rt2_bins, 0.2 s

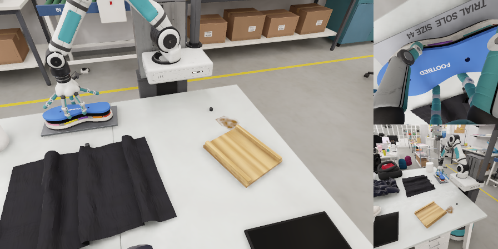R 136 -471 91, 0 0 -100, 98 22 0, 93, tips 0 -51 156, 120 -39 122, 33 45 153, -32 47 153, -118 -38 124. Base. Camera 1130 -211 765, -72 22 -66, 28 96 2

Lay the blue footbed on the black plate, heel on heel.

0 128 128 121 128 128 128 129 128 128 128 128 128 128 128 128 128 128 128 128 128 128 128 128 128 128
